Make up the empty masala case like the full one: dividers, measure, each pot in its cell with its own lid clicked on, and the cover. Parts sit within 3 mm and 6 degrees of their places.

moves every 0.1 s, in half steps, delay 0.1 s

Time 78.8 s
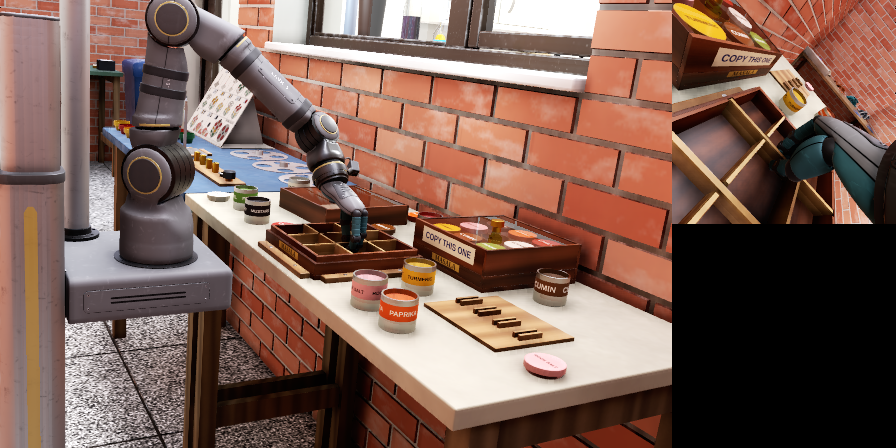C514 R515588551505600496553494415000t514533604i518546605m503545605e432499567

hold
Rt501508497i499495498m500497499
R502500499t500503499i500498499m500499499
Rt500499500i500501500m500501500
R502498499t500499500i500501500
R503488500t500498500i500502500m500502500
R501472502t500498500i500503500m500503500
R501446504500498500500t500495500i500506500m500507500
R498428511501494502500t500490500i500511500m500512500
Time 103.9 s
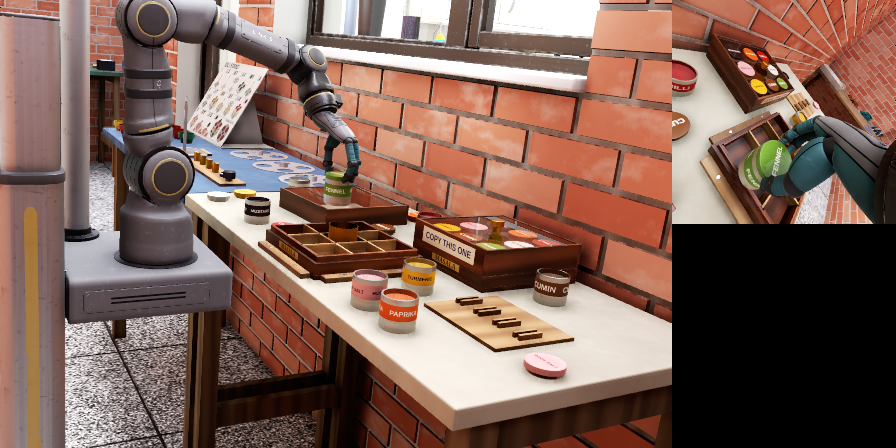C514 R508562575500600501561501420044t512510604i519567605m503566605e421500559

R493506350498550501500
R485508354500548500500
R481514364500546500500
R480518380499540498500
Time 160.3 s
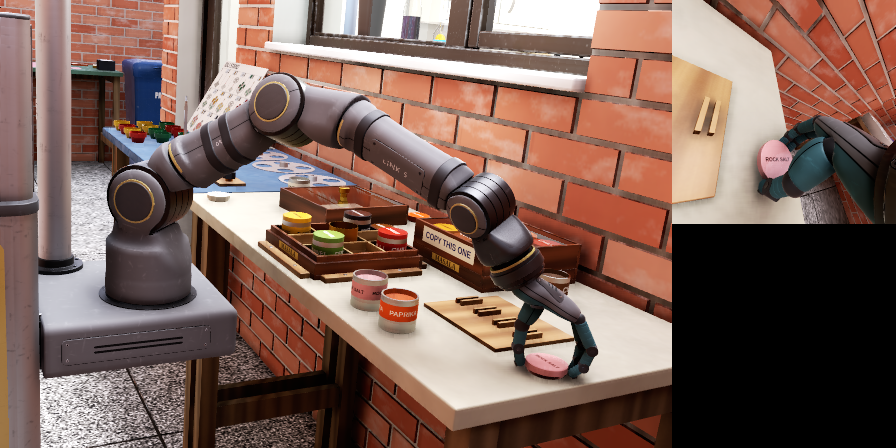C514 R575592455500600500598500479048t513509604i518570606m504569605e487527502

Rt500499500i500500499m500498500
Rt500510500i500495500m500498500
Rt501521497i500488499m500495499
Rt502529494i499483498m500492498
R500494500i499483497m500491498
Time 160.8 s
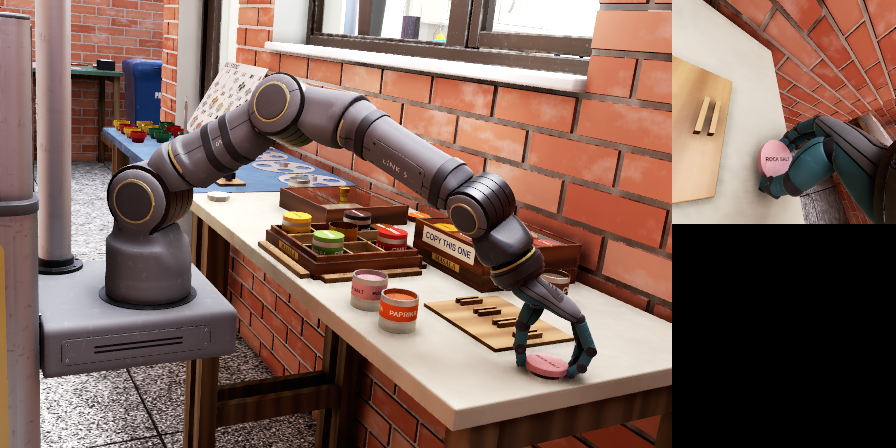C514 R575592455500600500598500479046t513510605i518569605m504568605e487527502

R500486500t502528493i499480496m500489497
R498468501500502500500
R496446505500506500500i499481497m500489498
R485424514500512500500
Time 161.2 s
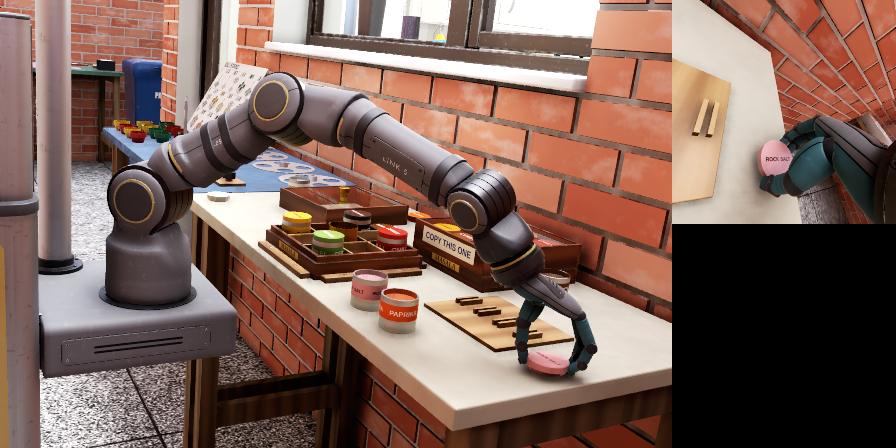C514 R575590455500600500598500479044t513511605i518569605m503567605e487526502

R470406527500518500500
R448406544500524500500
R428414561500526500500
R410432574500528500500
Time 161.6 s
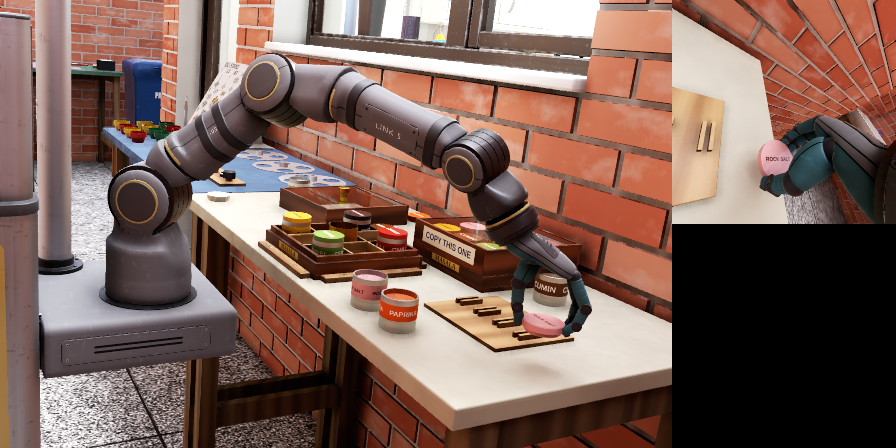C514 R572577458501600500596499471044t513512605i518569605m503568605e482519507

R399452582501528502500
R393470587500528503500
R392484590500526503500
R394494589501526502500
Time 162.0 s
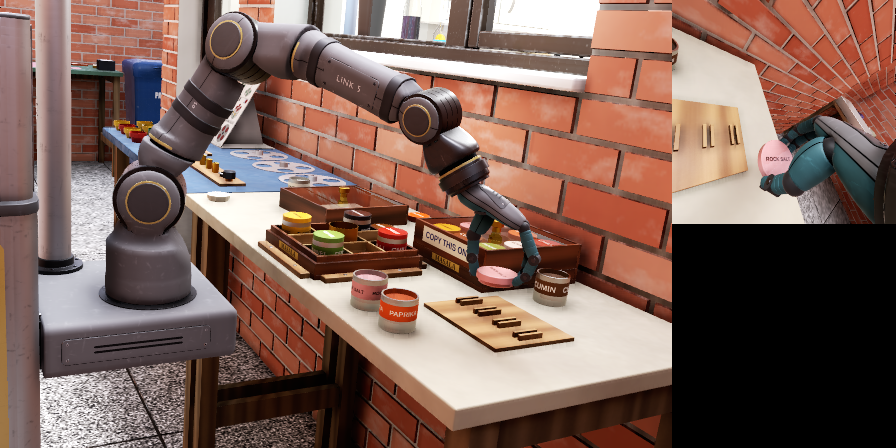C514 R555568472501600499589499455044t513512605i518569605m503568605e460504520

R400504584502524503500
R406510578502522503500
R408512578502522503500
R406510578500524500500
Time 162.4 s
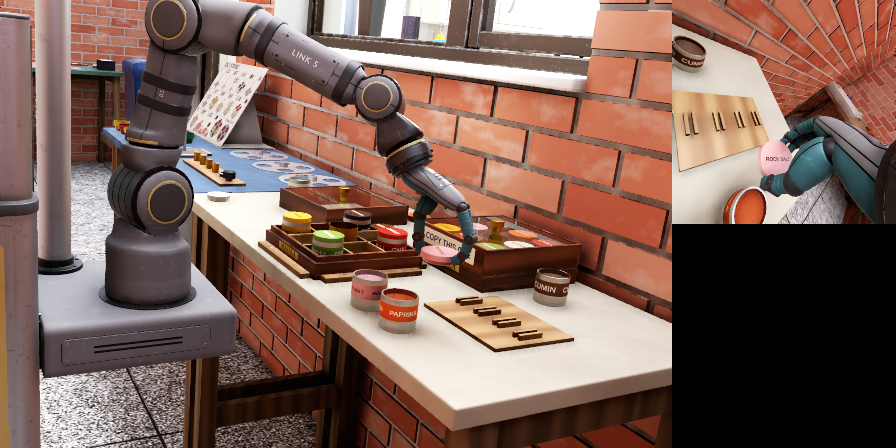C514 R540567484500600500584500445044t513512605i518569605m503567605e444500515

R409510575499524498500
R417514566497520500500
R440524550497514500500
R464532532
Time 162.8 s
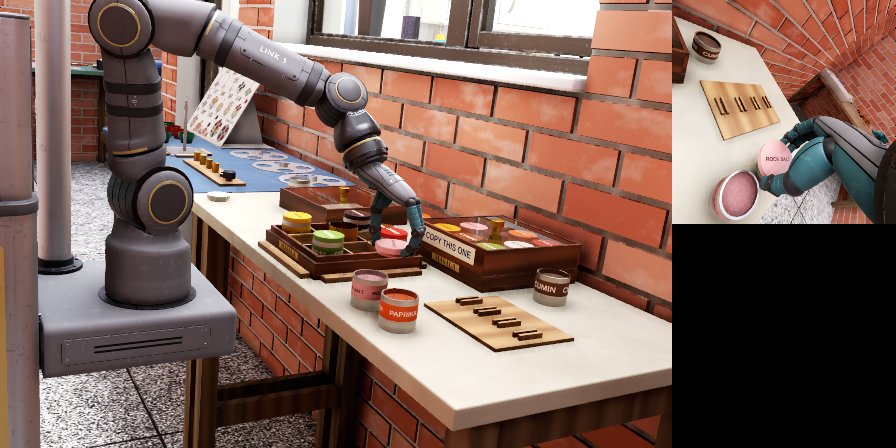C514 R524570497500600500575500434044t513512605i518569605m503567605e427501503

R482530516
R495522506
R500512503501500502500
R501506502t501527493m502489498
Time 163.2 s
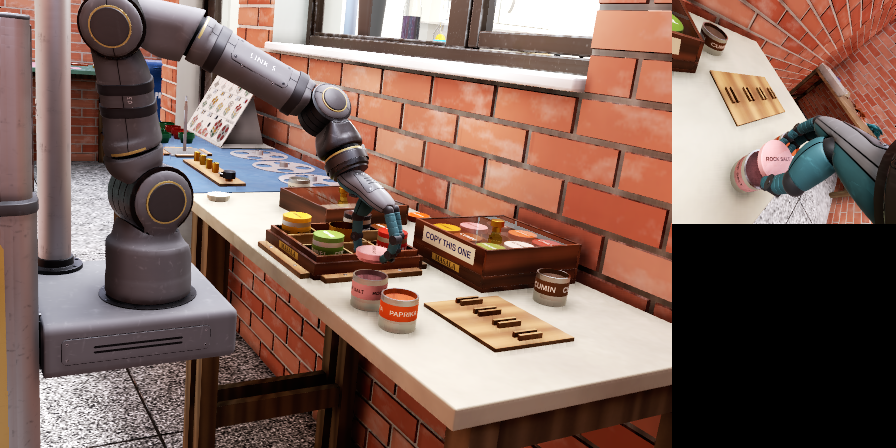C514 R521574500501600500574499433044t513512605i518569605m503567605e427501503

hold
hold
hold
R500510500
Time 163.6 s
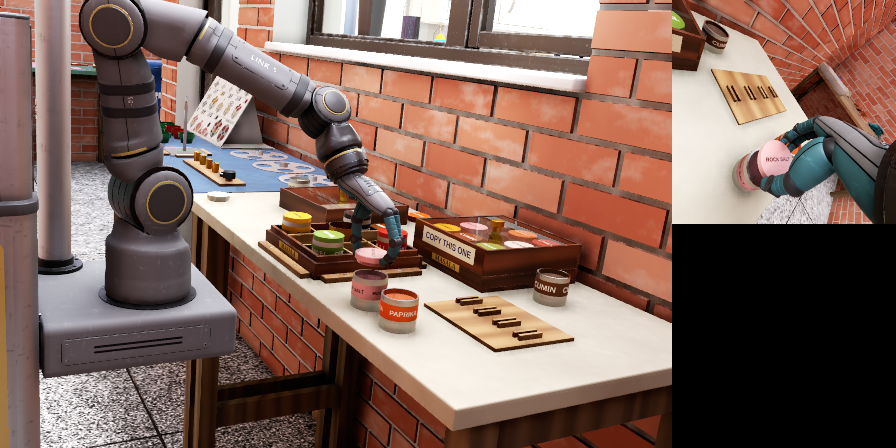C514 R521575500500600500574500433044t512511604i518568605m504568605e427501503

R500522503
R500530503
R501530502
R500526500
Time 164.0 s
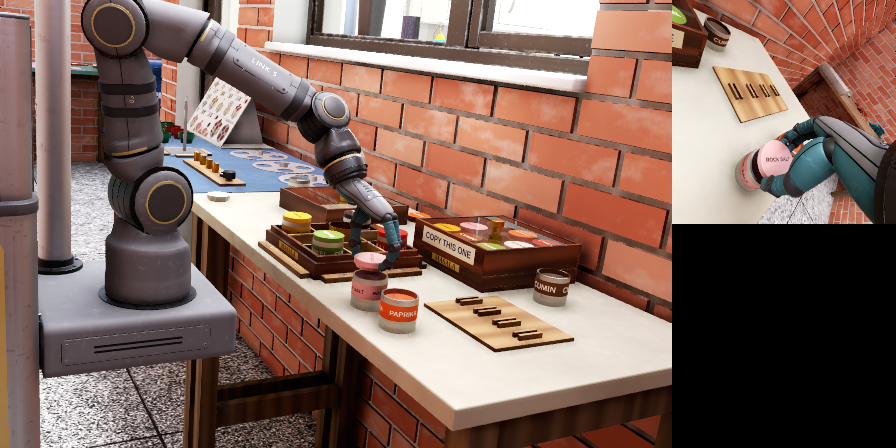C514 R521578500500600500574500433044t512511604i518568605m504568605e428501504

R502520499
hold
R502506499
hold
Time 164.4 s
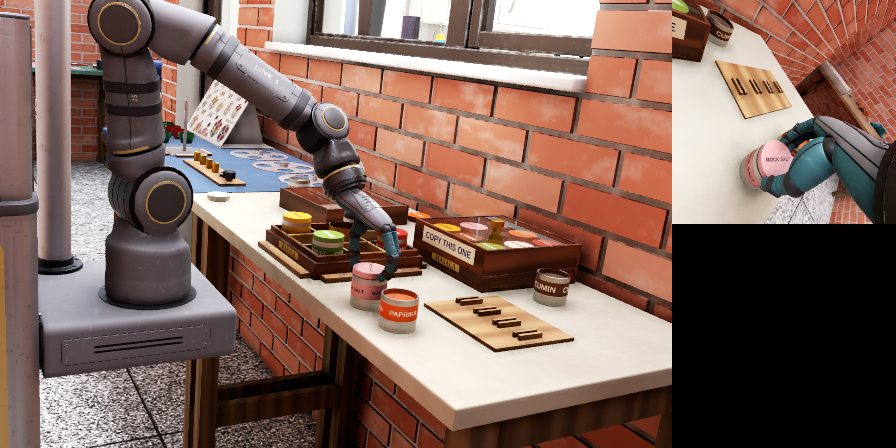C514 R521581500500600500574500433044t512511604i518568605m504568605e429501506

hold
R500508500
R501514502
R501518502
R501520502
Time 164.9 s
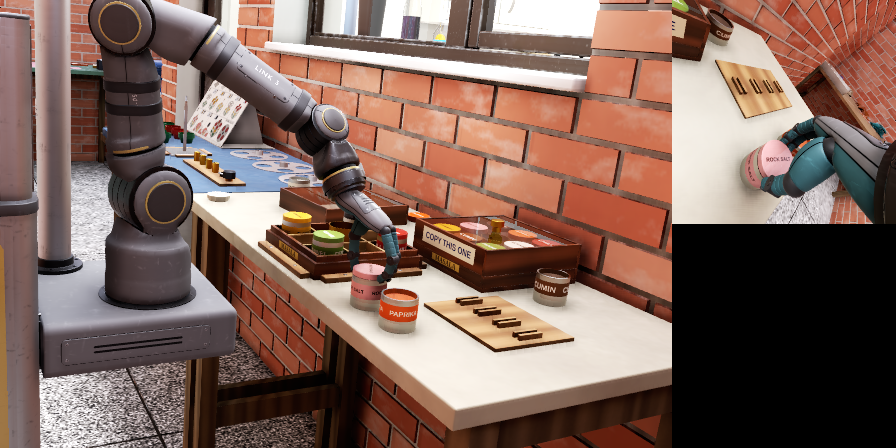C514 R521581500500600500574500433044t512511604i518568605m504568605e430500506

Rt503528493m500489497
hold
R500516500
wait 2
R500506500
R500496500
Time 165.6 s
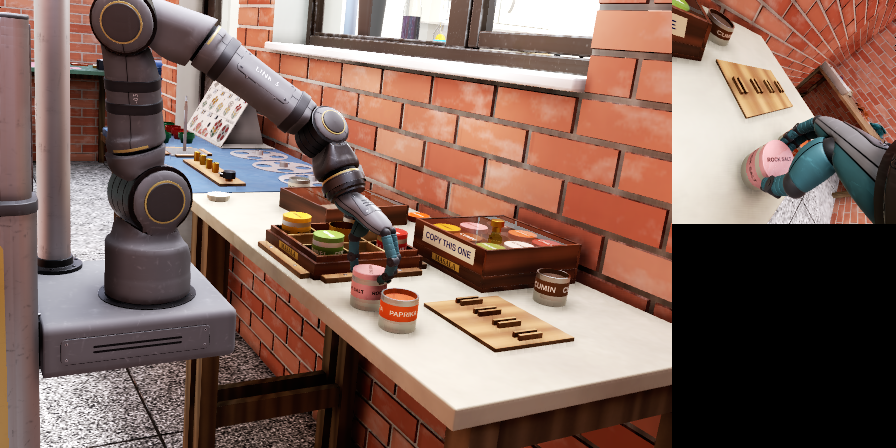C514 R521582500501600500574499433044t512511604i518568605m503567604e430500506

R500486500
R500476500
R502452503500496500500e479508475
R502432509500492500500e473510467
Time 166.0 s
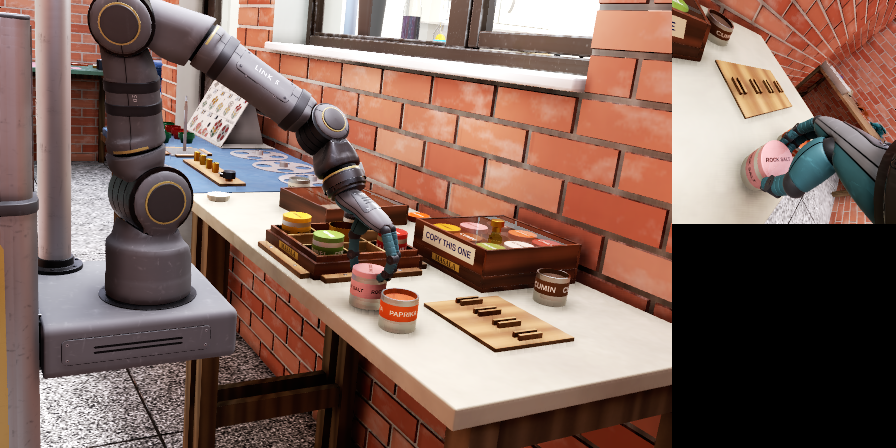C514 R521581500500600500574500433044t512511604i518568605m503567605e429501505

R501412532500486500500e471512464
R500404557500480500500e477512469
R501412589500476500500e490508480
R499428610500476500500e504502492
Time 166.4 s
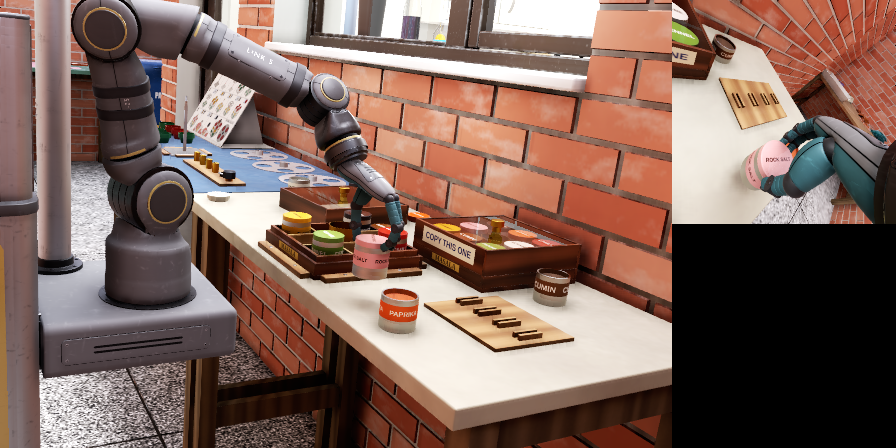C514 R521567505501600500579499439044t512511604i518568605m503567605e424503499

R495448628500474500500
R490464637501474502500
R483478642501474502500
R478488641501474502500
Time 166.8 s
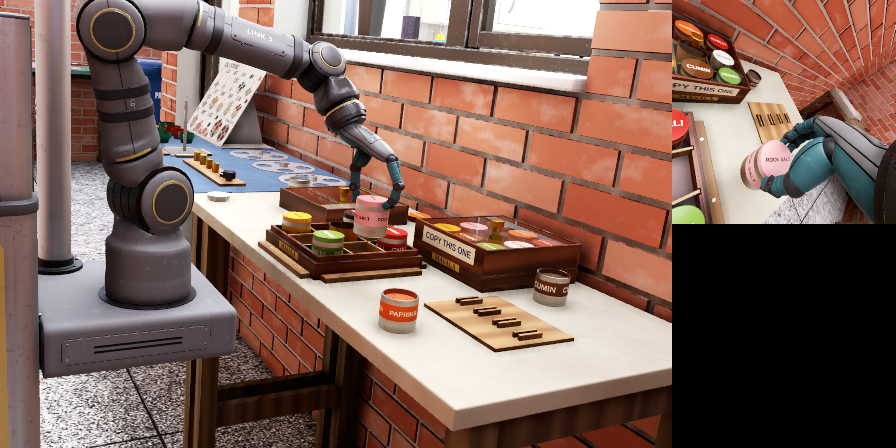C514 R520559522501600500586499449044t512511604i518568605m503567605e426502500

R469496640500474500500
R461502639500472500500
R454504636500474500500
R448508631501474502500
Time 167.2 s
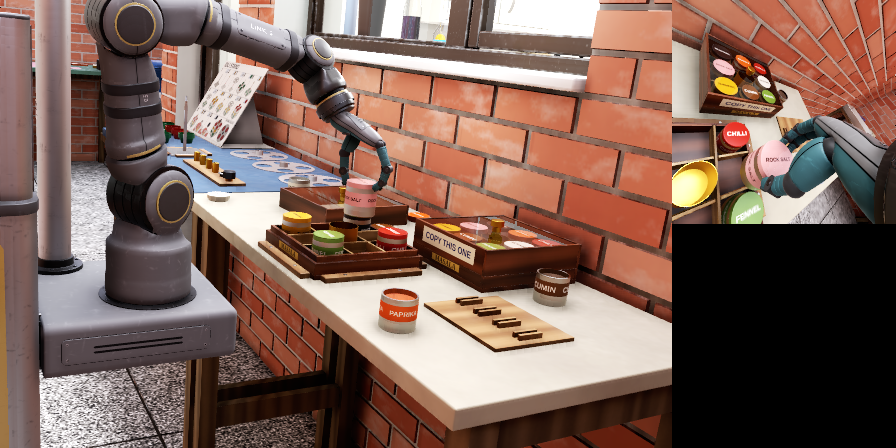C514 R516557545500600499592499462044t512511604i518568605m503567605e429501504

R446512622501476502500
R448520611501476502500
R458536584
R472550556
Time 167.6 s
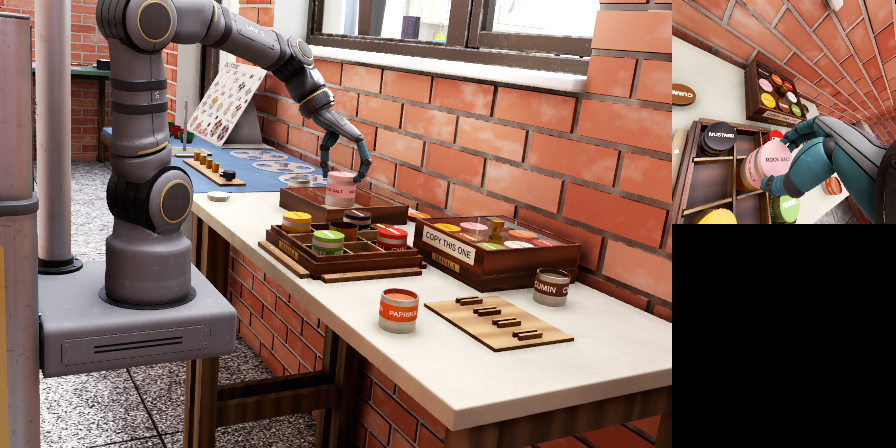C514 R506560567500600499597500476044t512511604i518568605m503567605e433500510

R486554528
R494548512
R500534503
R502522499
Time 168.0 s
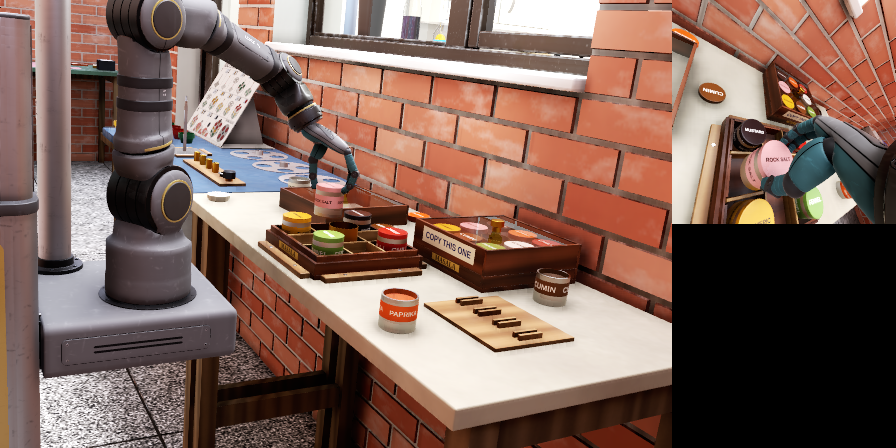C514 R504568572500600499598500478044t512511604i518568605m503567605e434499513

R502510499502498499500
hold
hold
R502498499500500500500
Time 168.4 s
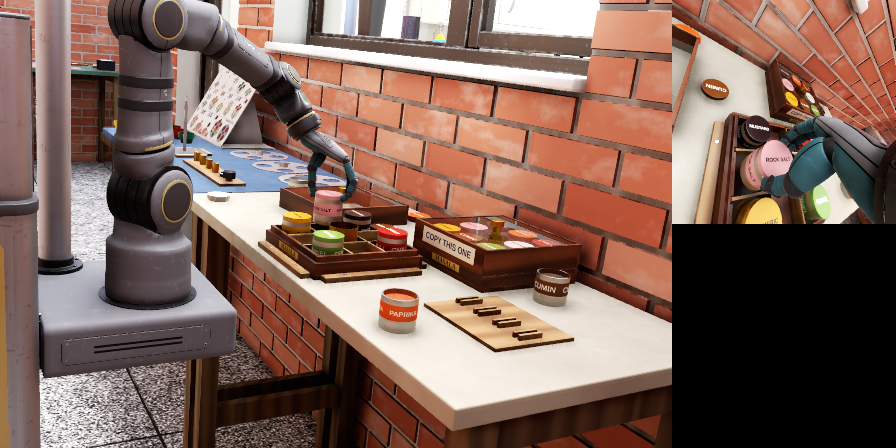C514 R504570572500600500598500479044t512511604i518568605m503567605e434499513

hold
hold
R503518498503502500500
R503538498504504499500
R503552498
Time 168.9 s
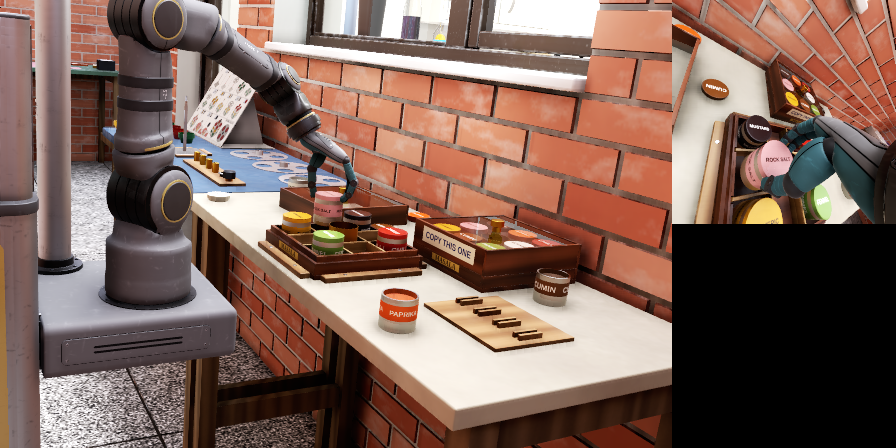C514 R504571572500600500598500478044t512511604i518568605m503567605e434499513

R502552499503502498500
R502540499t501528493m500490498
R502528499
hold
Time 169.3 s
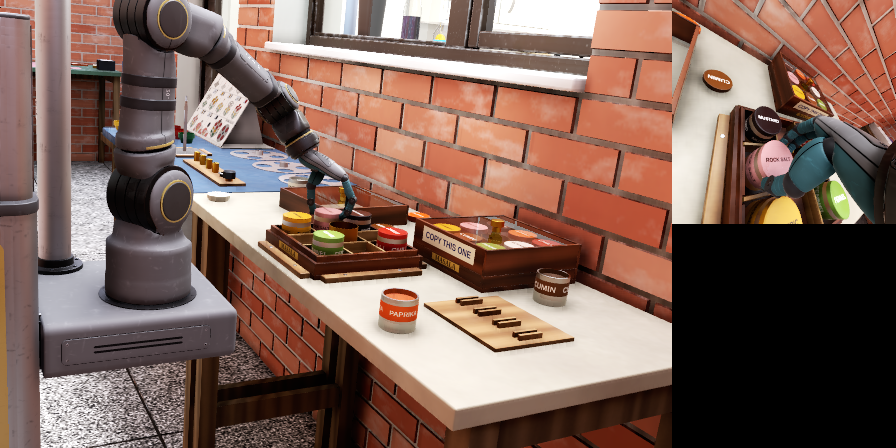C514 R504578572501600502597499477044t511511604i518568605m503567605e436499515

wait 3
Rt501515498i500491499m500495499
R502498499t501500500i500499500m500499500
Rt500499500i500501500m500501500
R502496499t500499500i500502500m500502500
R502488499t500499500i500502500m500503500
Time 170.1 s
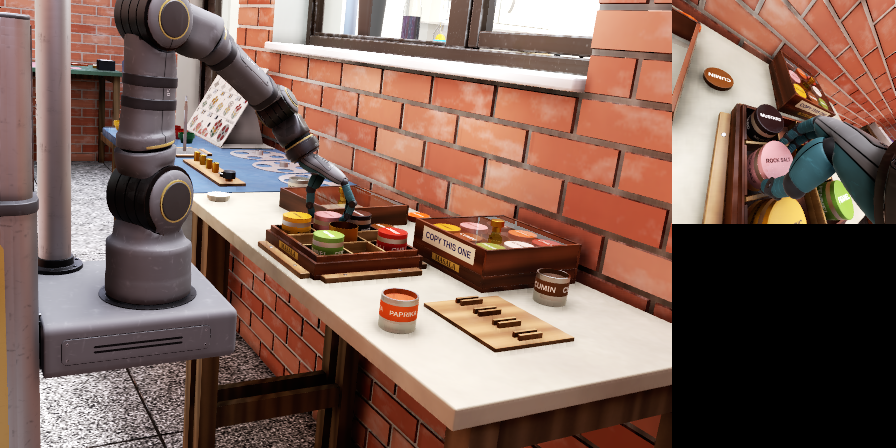C514 R504579571502600502597499477048t511508604i518570605m503569605e436499516

R501478502t500498500i500503500m500503500
R505462504t501492500i500508500m500508500
R512450513t501493500i500506500m501506500
R532452536498500501500t501496500i500503500
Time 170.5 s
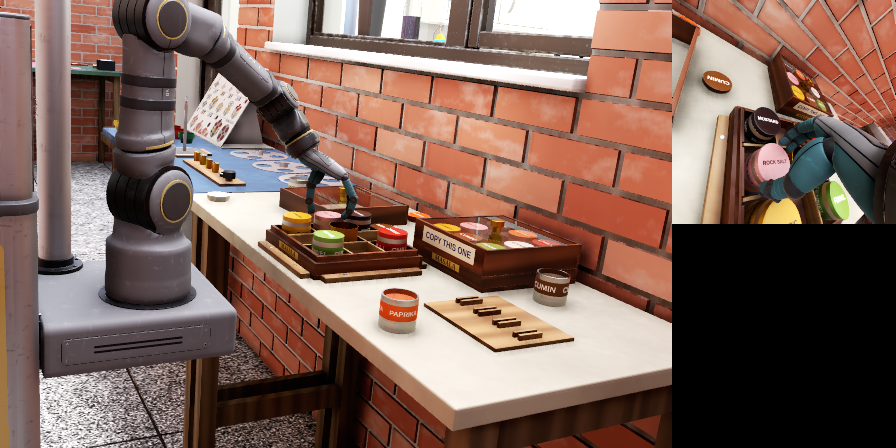C514 R504577572502600502597499477055t511506604i518574605m503573605e435499515

R553464561t501499500
R572478584498498501500
R583490598498496501500
R589498606
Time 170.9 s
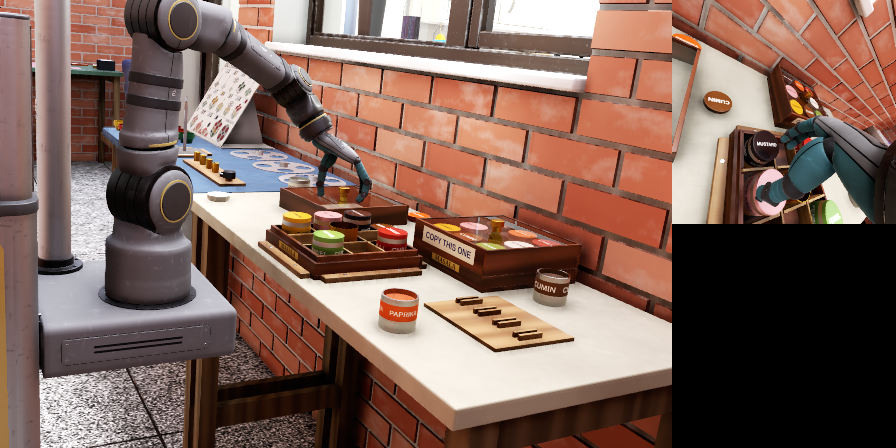C514 R511570579501600501597500477063t512501604i518577605m504577605e439499522

R591506609498496501500e565540614
R590518605
R582530596500496500500
R563548575
